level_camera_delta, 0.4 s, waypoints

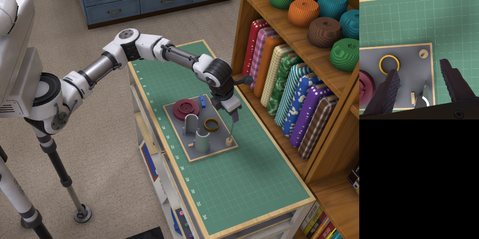R 175 898 804, 27 95 16, 50 1 -87, 57. Camera 1093, 0 76 65, 100 -1 0

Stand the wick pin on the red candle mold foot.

R501505499500500500500
